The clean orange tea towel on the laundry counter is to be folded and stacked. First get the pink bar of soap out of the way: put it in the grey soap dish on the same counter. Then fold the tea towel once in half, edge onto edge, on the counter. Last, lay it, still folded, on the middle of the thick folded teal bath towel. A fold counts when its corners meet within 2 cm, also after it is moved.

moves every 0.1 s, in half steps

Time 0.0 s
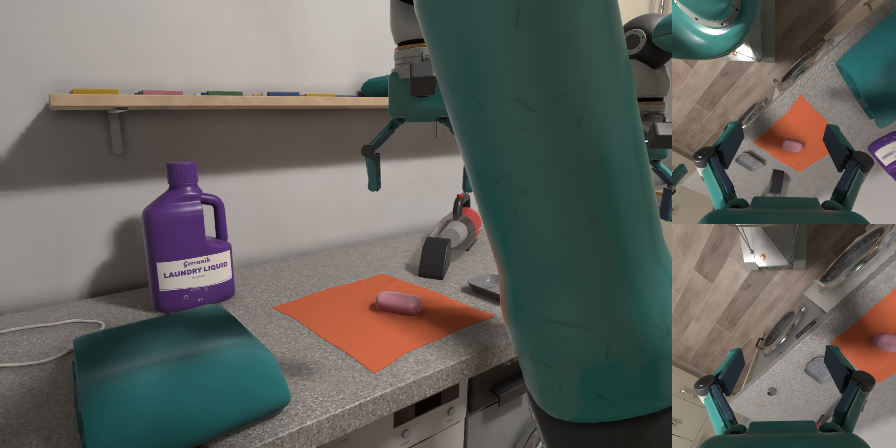C513 R599539399500600500402500522096e636483338 L523524376500600500402500522096e516476305

R500498500 L500498500
L501504510500494500500
L500514528500482500500
L502530552500468502500
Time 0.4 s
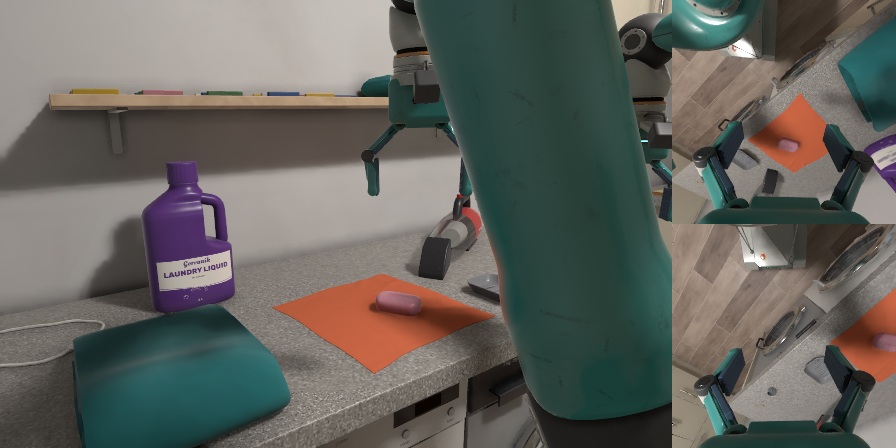C513 R599539399500600500402500522096e636483338 L523526380500600500401500512096e516476308

L502542576502454502497
L504552592502444502500
L504558600502438502495
L505560604504434504500
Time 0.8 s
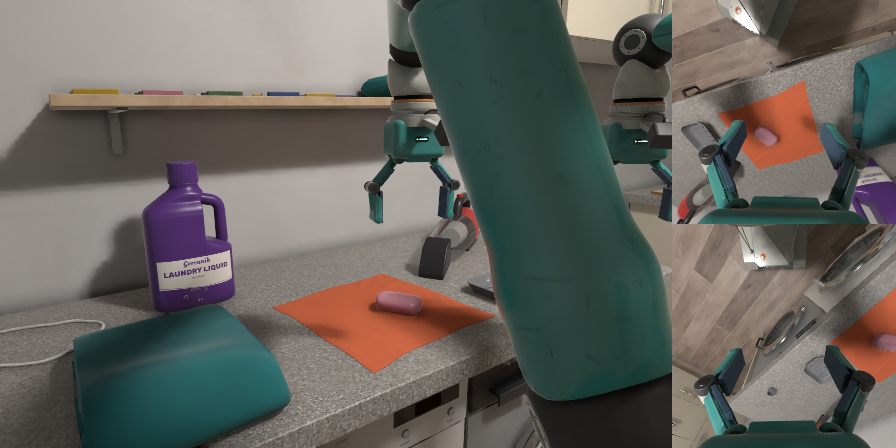C513 R599539400500600500402500522096e636483338 L524537398499600500403499476091e518476326

L503558604506434503500
L503558604506436501500
L505558604506436501500
L505562602506440501500
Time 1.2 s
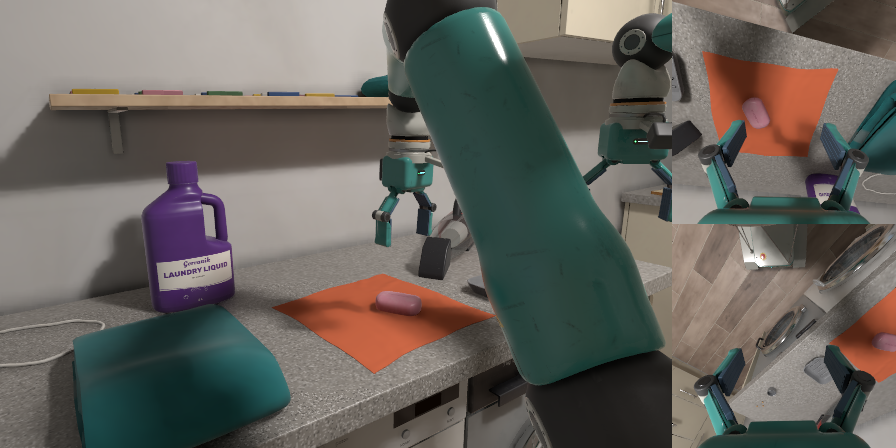C513 R599539400500600500402500522096e636483338 L525552424496600501430498428091e521481349

L504564596506446501497
L503566586504458502500
L502568574504474502500
L501560554504486500500
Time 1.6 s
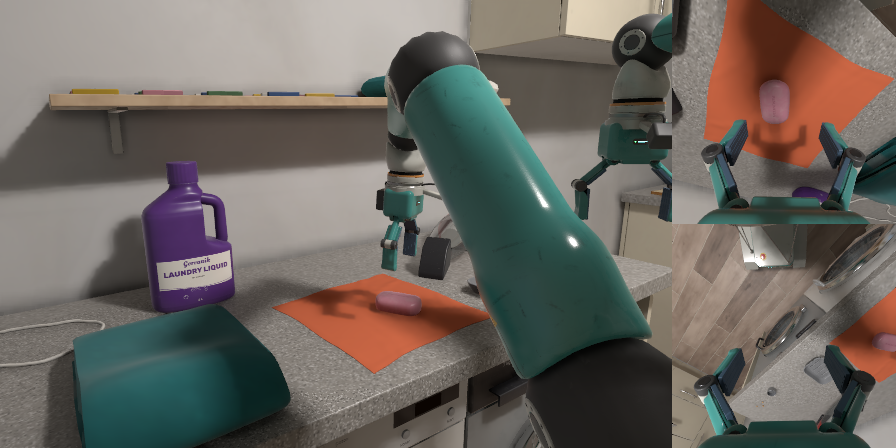C513 R599539400500600500402500522096e636483338 L526567441495600502452499412088e524493368

L501542534
L501522516
L501506506
hold
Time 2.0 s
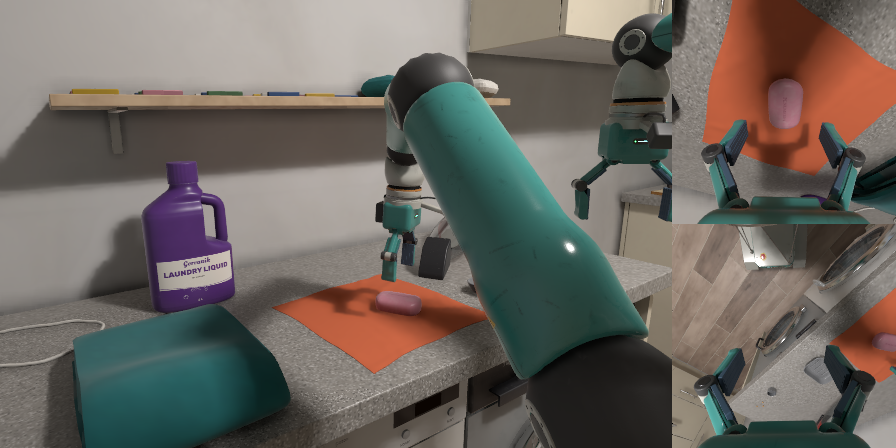C513 R599539400500600500402500522096e636483338 L526572445495600503453500412088e524497373

hold
hold
hold
hold
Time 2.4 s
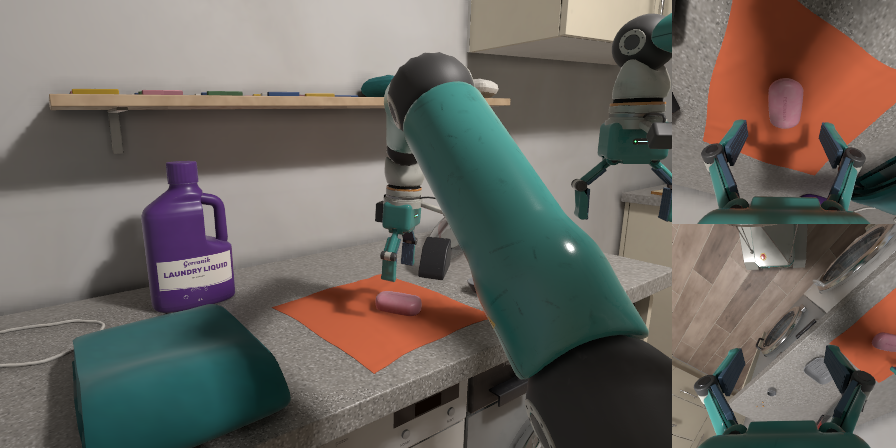C513 R599539400500600500402500522096e636483338 L526572445495600503453500412088e524497373

L500494498
hold
hold
hold
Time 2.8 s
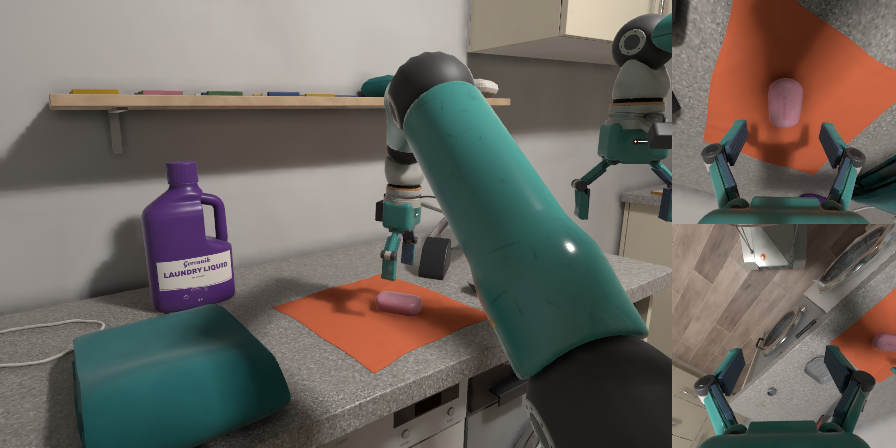C513 R599539400500600500402500522096e636483338 L526572445495600503453500412088e524497373

L500516498500500500496
L500534496500500500489
L500548496
L502554498500500500491
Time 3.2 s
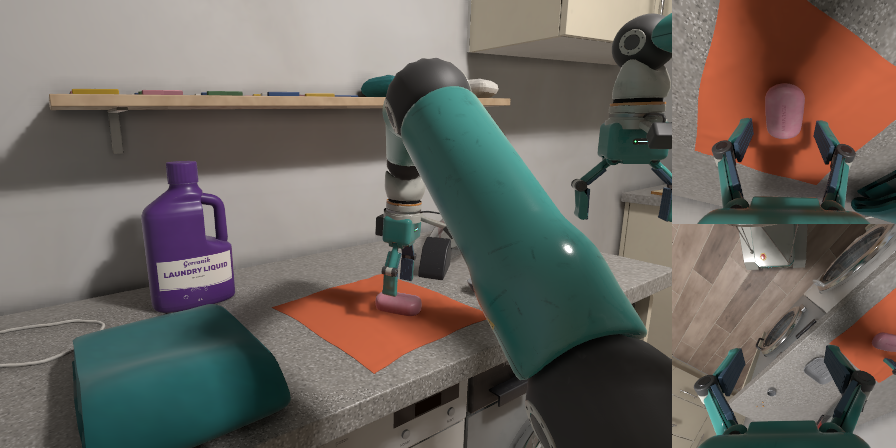C513 R599539400500600500402500522096e636483338 L526578444495600503453500412077e524498374

L502548496
L500532496
L500514498
hold
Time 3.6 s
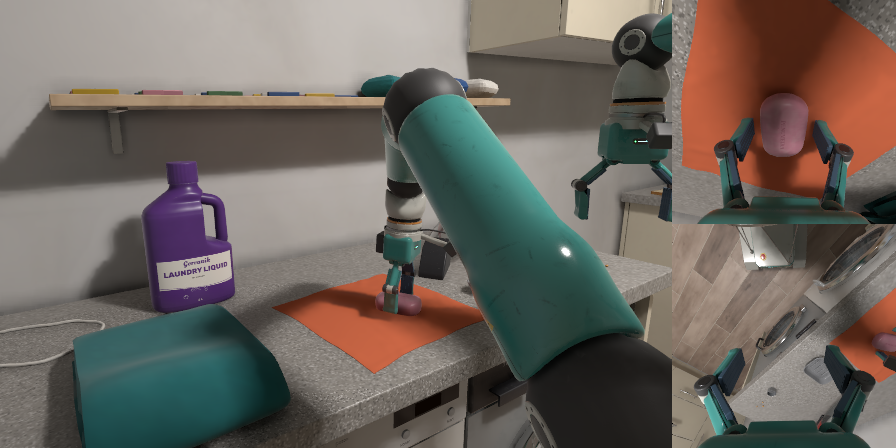C513 R599539400500600500402500522096e636483338 L526587444495600503453500412074e523500376

hold
L500496498500500500468
hold
hold
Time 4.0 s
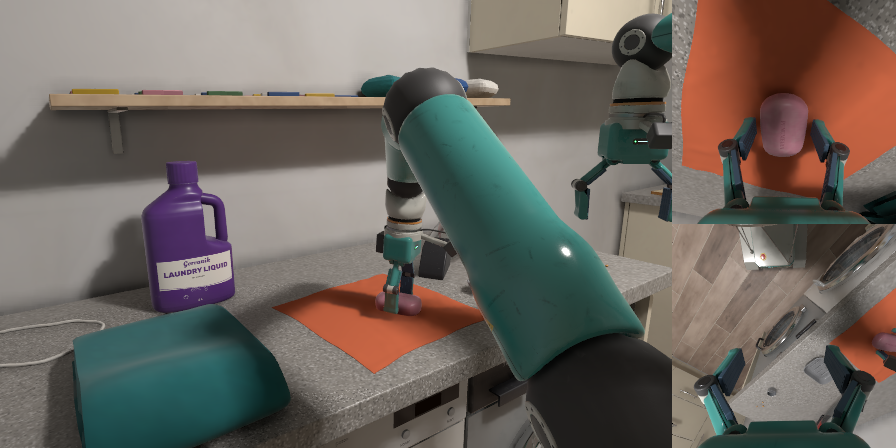C513 R599539400500600500402500522096e636483338 L526586444495600503453500412064e523500376

hold
L500498500
hold
hold
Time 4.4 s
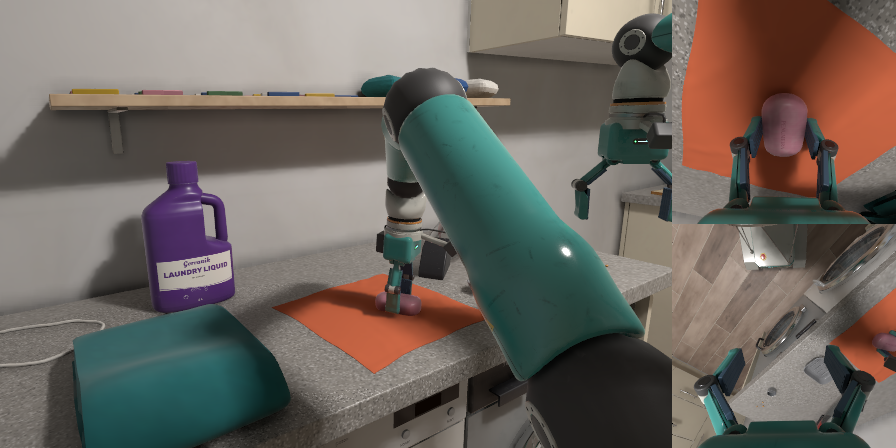C513 R599539400500600500402500522096e636483338 L526586444495600503453500412053e523500376

hold
hold
hold
hold
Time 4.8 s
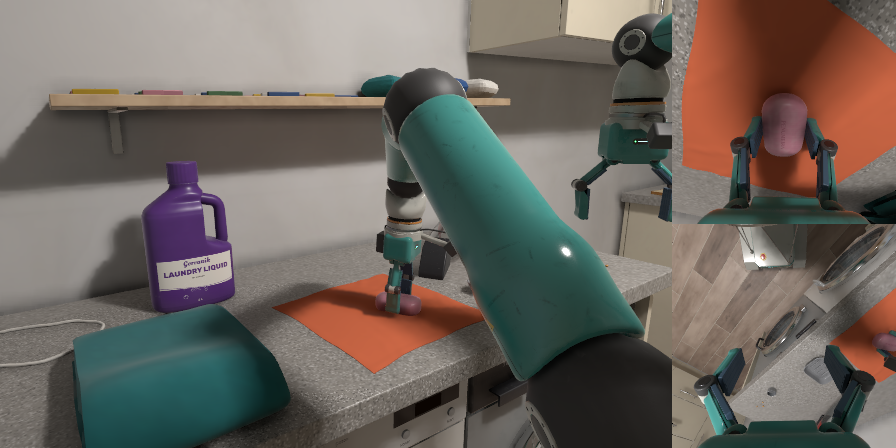C513 R599539400500600500402500522096e636483338 L526586444495600503453500412052e523500376

hold
L500500500
hold
hold
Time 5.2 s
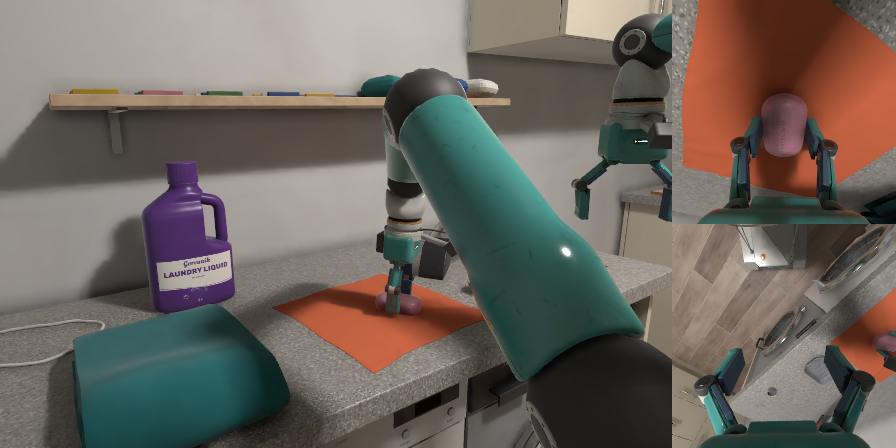C513 R599539400500600500402500522096e636483338 L526587444495600503453500412052e523501376

L500476498
L502450500
L521424506500506500500
L545412512500512500500
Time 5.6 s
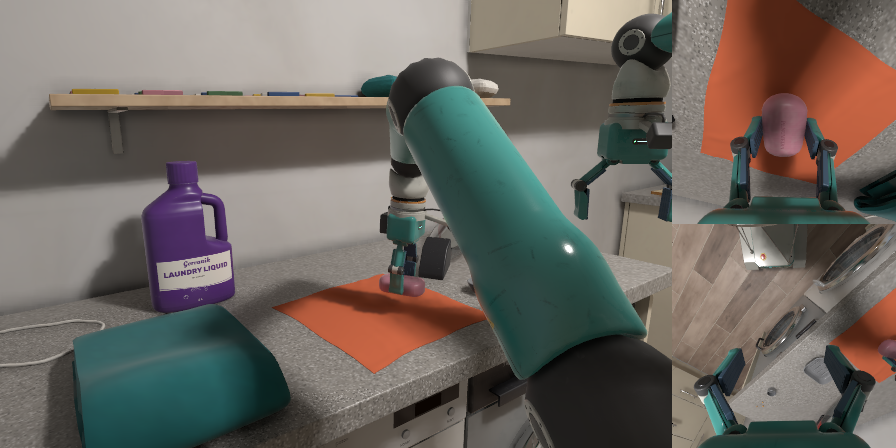C513 R599539400500600500402500522096e636483338 L529575445495600503450500413052e525498374

L576432524500520500500
L601464532500528500500
L615488536500532500500
L620496538502534500500
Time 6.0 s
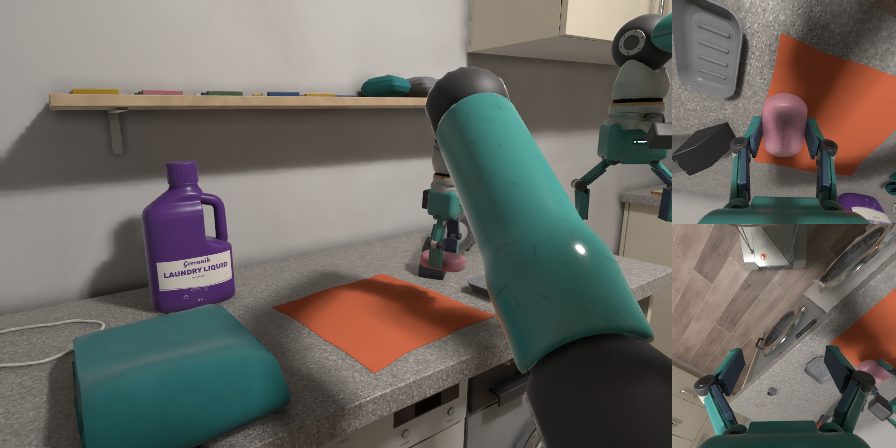C513 R599539400500600500402500522096e636483338 L552568452496600504433500426052e536500379

L619500536502534500500
L615502534502532500500
L601518530502528500500
L582534525500524500500
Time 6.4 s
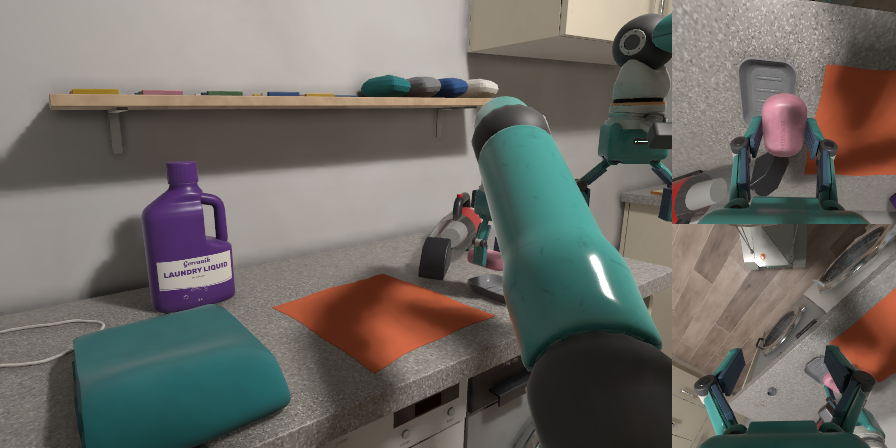C513 R599539400500600500402500522096e636483338 L573570459496600505419500441052e553511387

L547538514500514500500
L516534505
L502518500500500498500
hold
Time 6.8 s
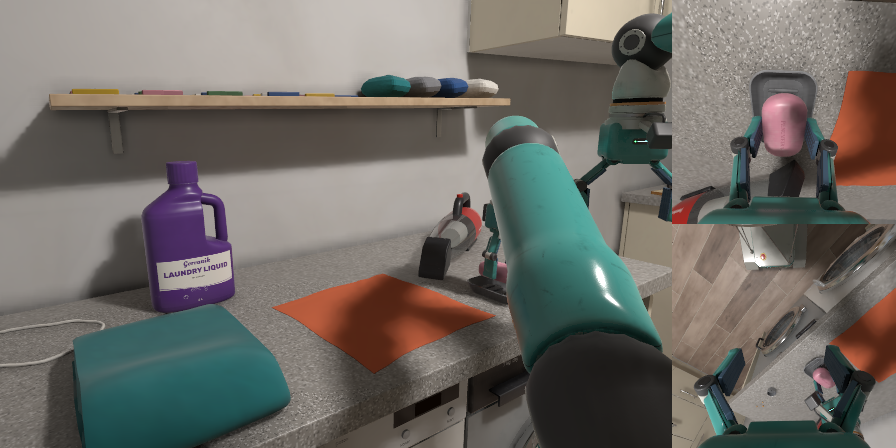C513 R599539400500600500402500522096e636483338 L580578461497600505415500447052e558517390

hold
L498496498
hold
L500504498
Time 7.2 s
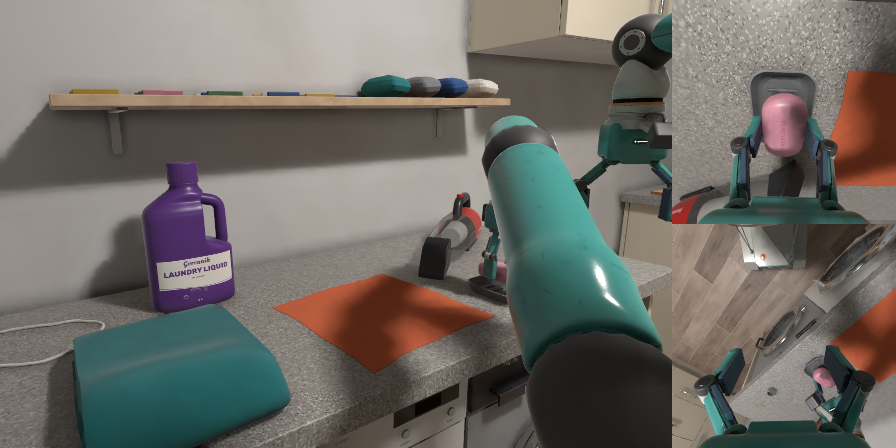C513 R599539400500600500402500522096e636483338 L580578461497600505416500446052e557517390

L502518500
L502528500
L502528500
L502520500500500500510
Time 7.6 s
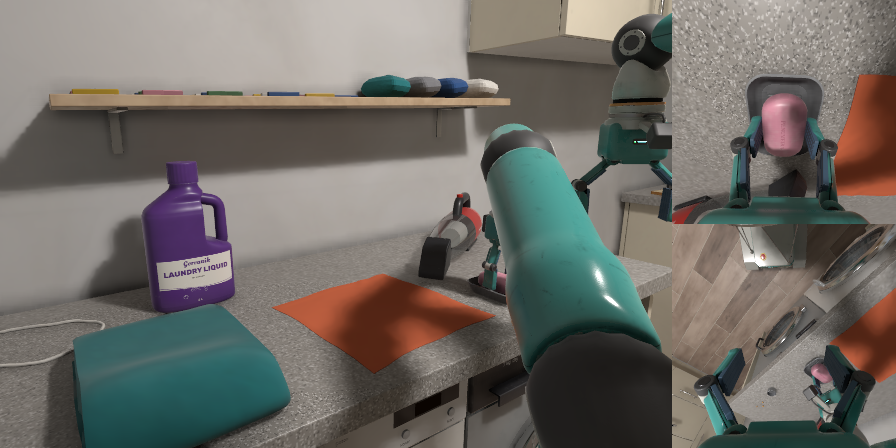C513 R599539400500600500402500522096e636483338 L580584461497600505416500446052e557518391

L502508500500500500509
hold
hold
hold
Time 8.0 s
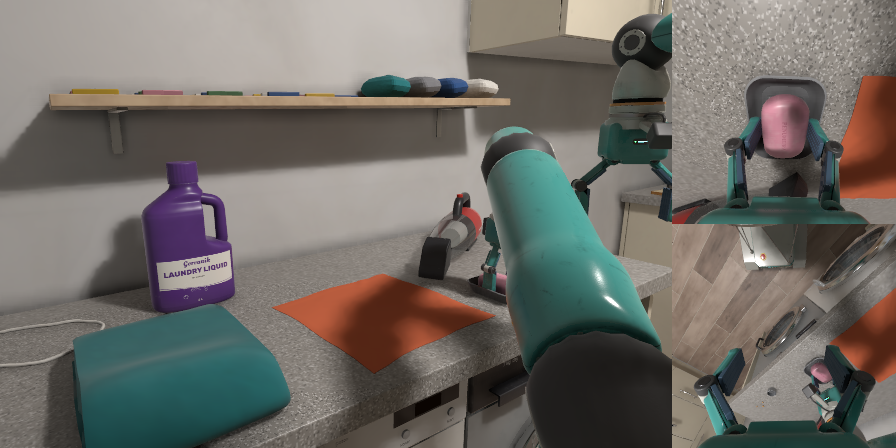C513 R599539400500600500402500522096e636483338 L580585461497600505416500446060e557519391

hold
hold
hold
hold
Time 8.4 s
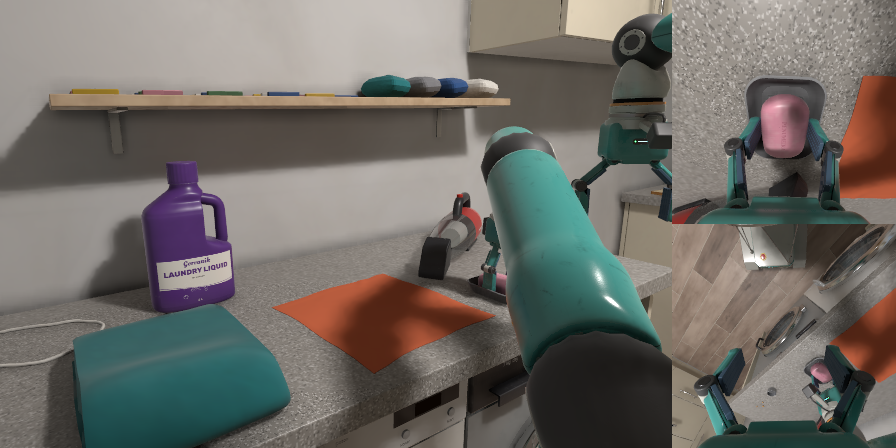C513 R599539400500600500402500522096e636483338 L580585461497600505416500446060e557519391

hold
L500494498
hold
hold
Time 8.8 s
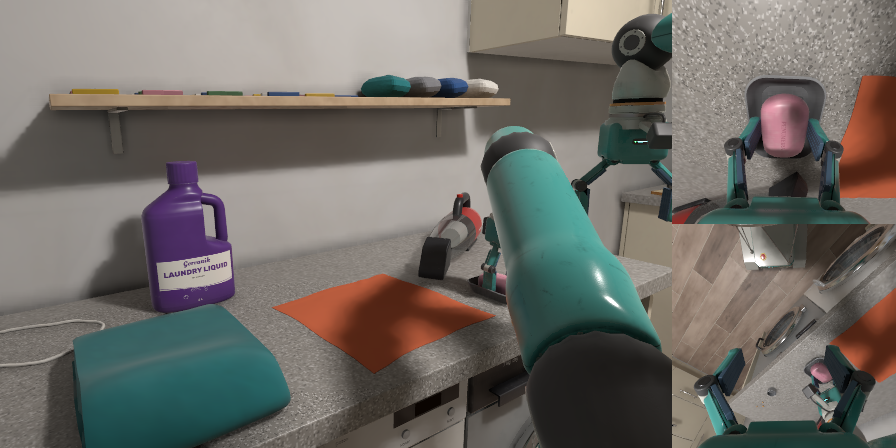C513 R599539400500600500402500522096e636483338 L580584461497600505416500446060e557519391

hold
hold
hold
L500476496
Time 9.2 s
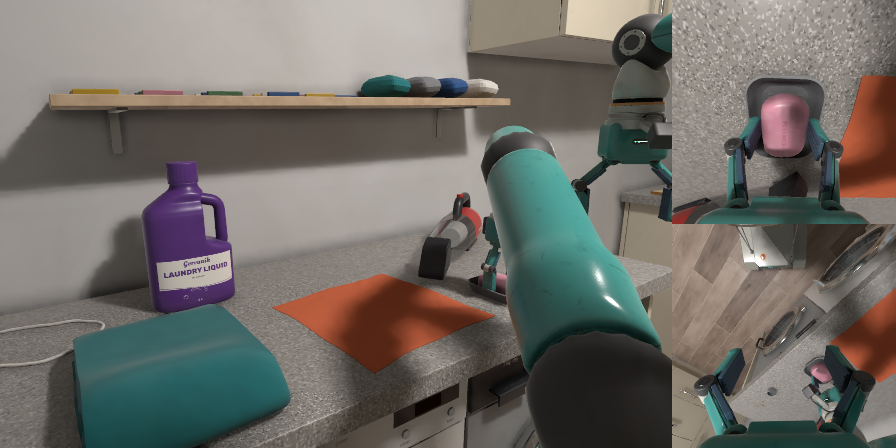C513 R599539400500600500402500522096e636483338 L580584461497600505416500446060e557519391

L500456496
L502442496
L499438492
L488436477502498498500
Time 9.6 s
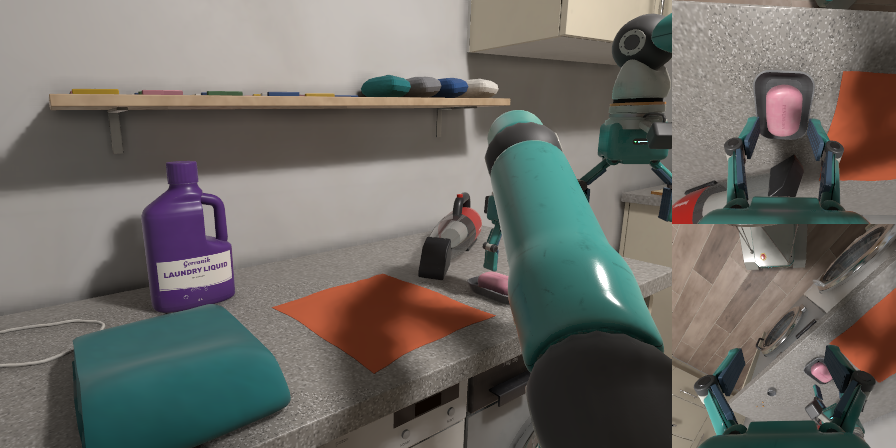C513 R599539400500600500402500522096e636483338 L580573460497600505416500446061e558516390

L474442456502496498500
L458462427498492498500
L446488410494490497500
L446518412492490497500
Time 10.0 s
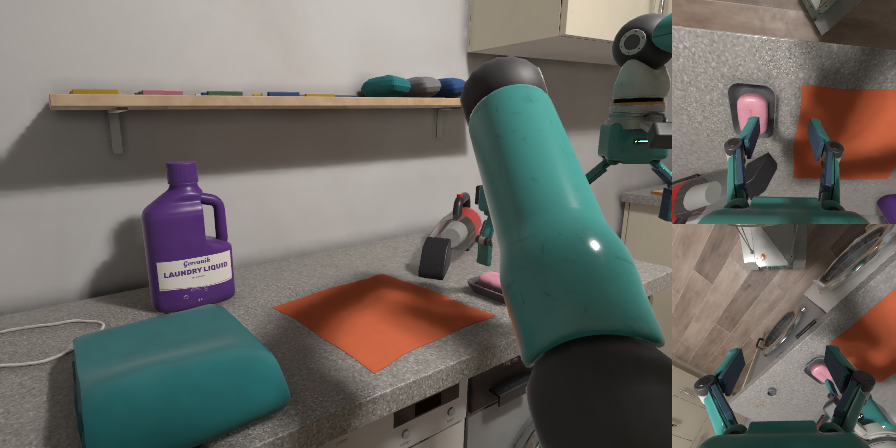C513 R599539400500600500402500522096e636483338 L570566444499600503419501441061e546498378

L456542427492492497500
L474550454
L490544481498498500500
L498526496
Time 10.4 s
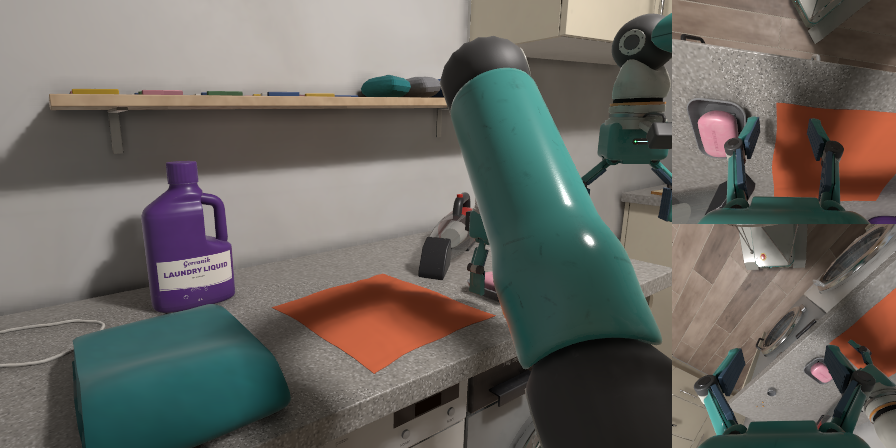C513 R599539400500600500402500522096e636483338 L566577436500600500421500439061e539493373

L500508500
hold
hold
L500514498500502500463
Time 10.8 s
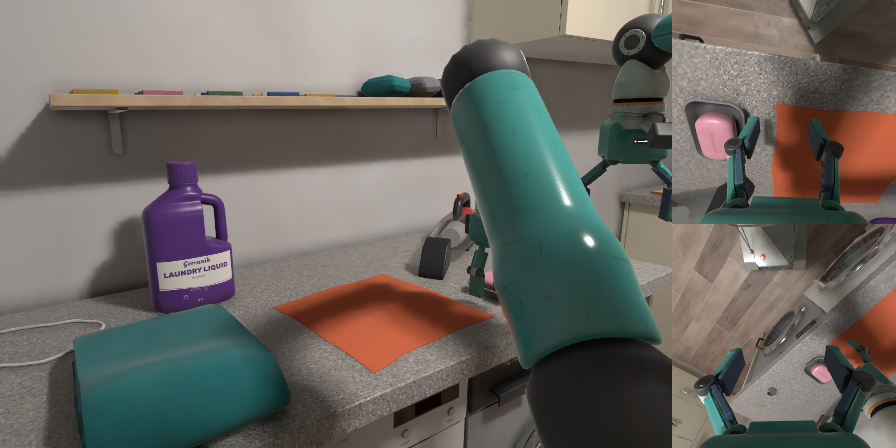C513 R599539400500600500402500522096e636483338 L566577436500600500421500439061e539494374

L500530498500504500500
L498538500500504500500
L498540500500504500500
L500536498500504500500
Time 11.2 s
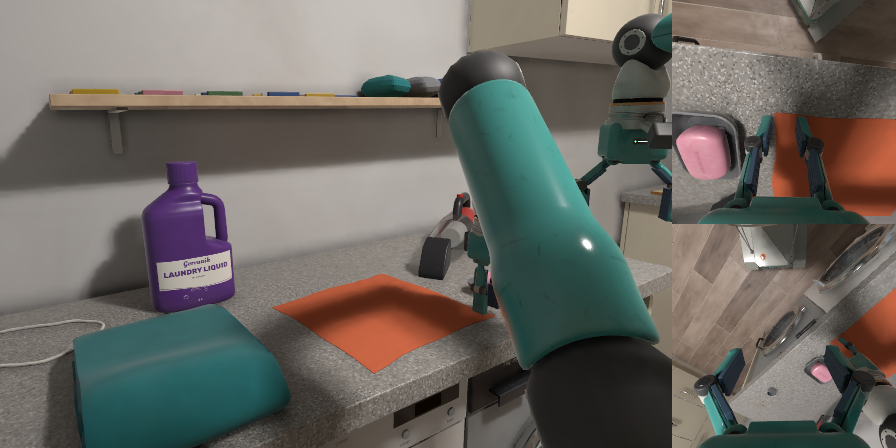C513 R599539400500600500402500522096e636483338 L565586436500600500419500441024e539496376

L500526498500504500500
L500512500
hold
hold
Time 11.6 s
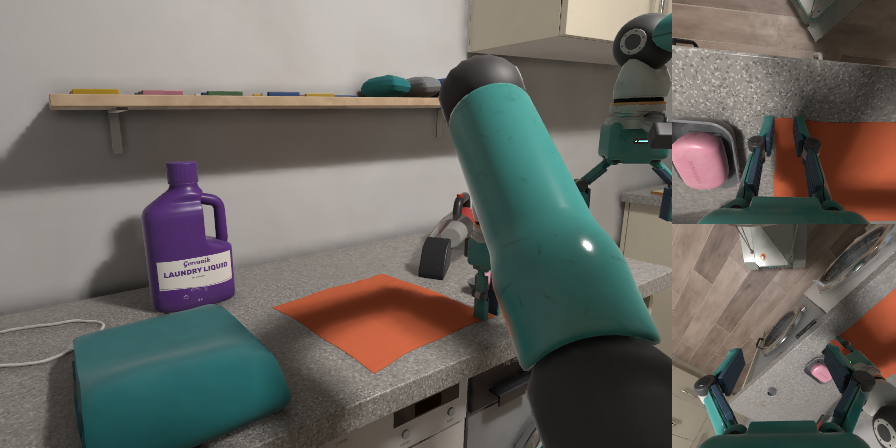C513 R599539399500600500402500522096e636483338 L566588436500600500418500442024e540497377

hold
L496504498500500500490
L494502495500500500490
L492502495500500498490
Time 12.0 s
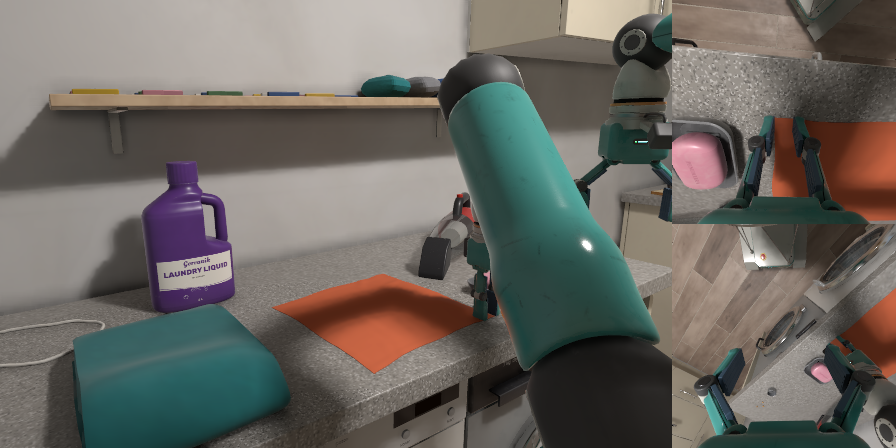C513 R599539400500600500402500522096e636483338 L565588436500600500418500442024e539497377

L491502493
L489502493
L491502493500500502490
L496502496500500500493
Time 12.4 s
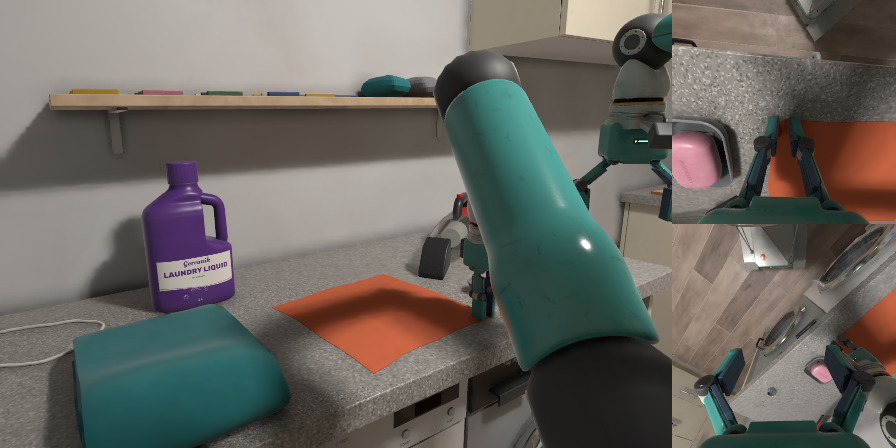C513 R599539400500600500402500522096e636483338 L563588435500600501418500443014e538496376

L498502498498500500493
L498502498498500500493
L500502498500500500495
hold
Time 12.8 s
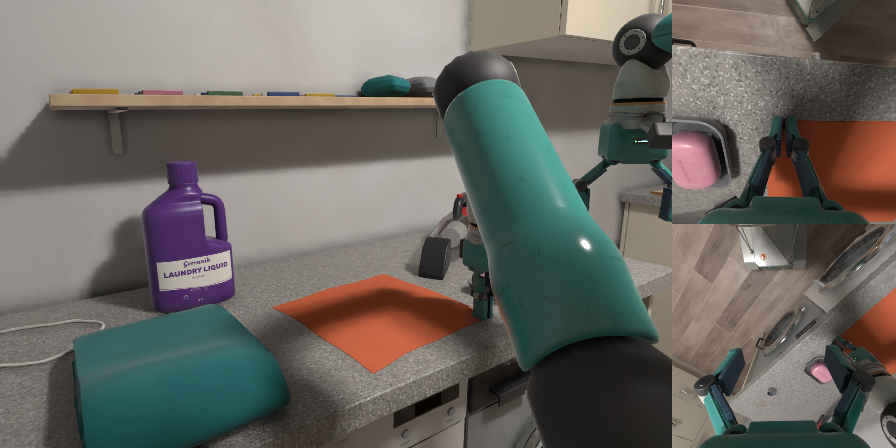C513 R599539400500600500402500522096e636483338 L563588435500600500418500442003e538496376

hold
hold
L498500498
L489490491502500498500
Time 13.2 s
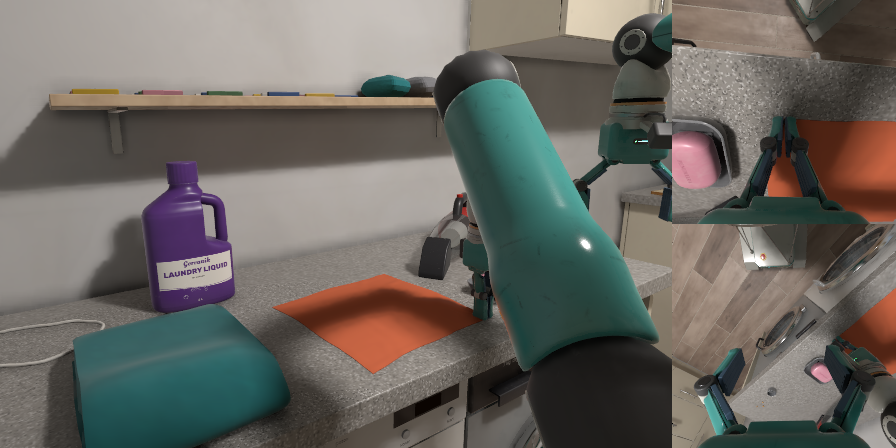C513 R599539400500600500402500522096e636483338 L563588434500600500418500442002e538496376

L477476484503500494500
L462458475507498491500
L451446470509498489500
L447440466509498487500
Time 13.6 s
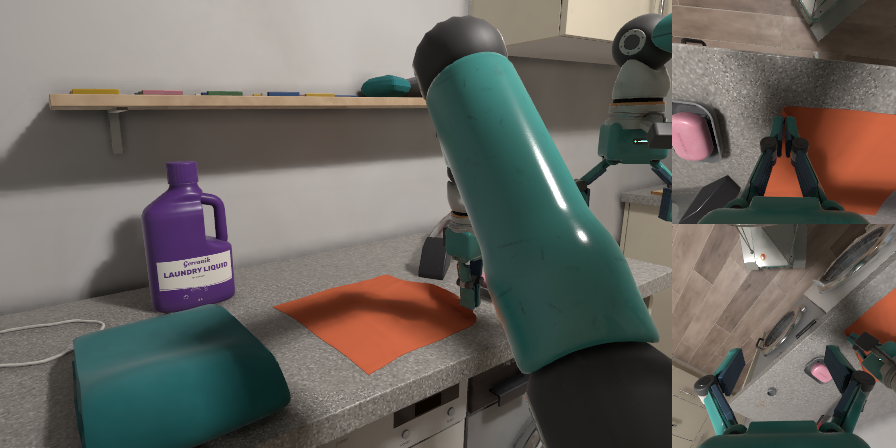C513 R599539400500600500402500522096e636483338 L554579429507600506419509442002e530489367

L445440465509498485500
L445440465511498485500
L445438465511498487500
L445438465509498487500
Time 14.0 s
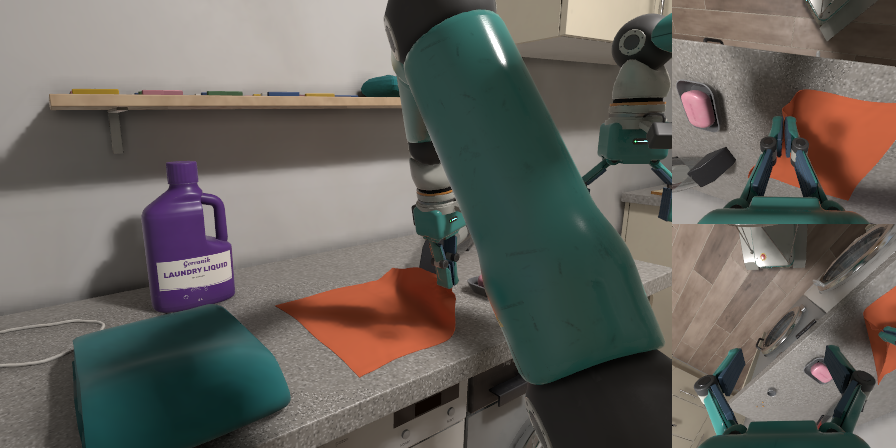C513 R599539400500600500402500522096e636483338 L543568422517598513421521442002e521482350

L445440467509498487500
L449444468509498487500
L455450470507498487500
L466462477505498492500
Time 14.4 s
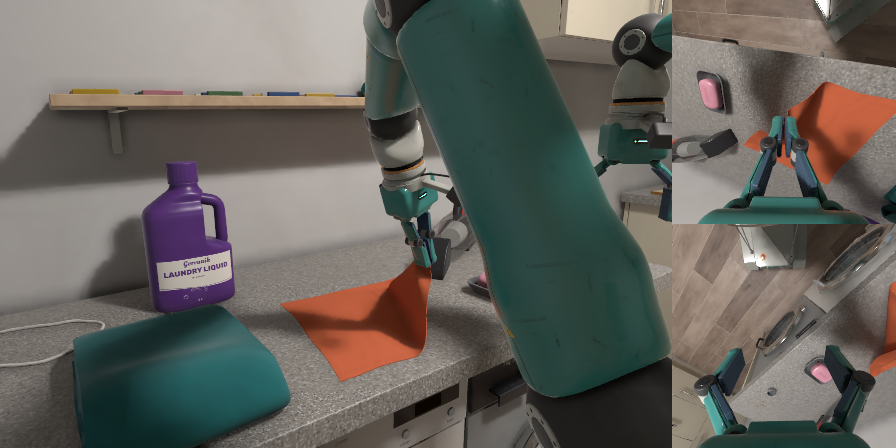C513 R599539400500600500402500522096e636483338 L532556415526594520425533443002e517478335

L477474486504498496500
L489486493
L496494498
hold
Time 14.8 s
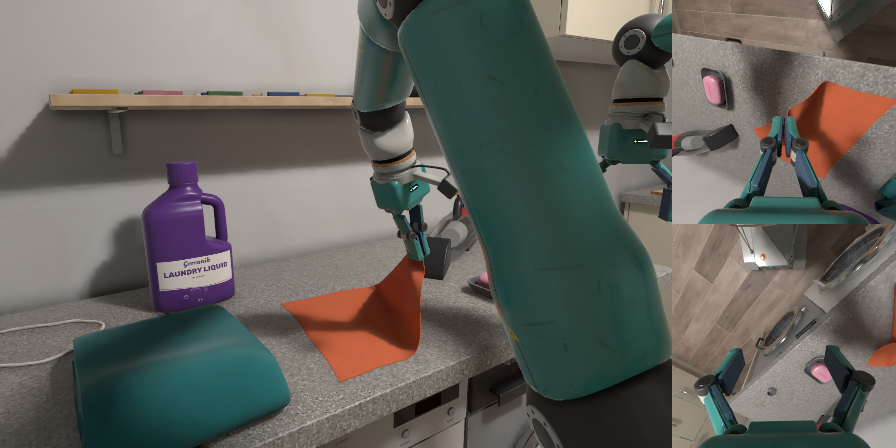C513 R599539400500600500402500522096e636483338 L529552414528593522426536443002e517477332

hold
hold
hold
hold
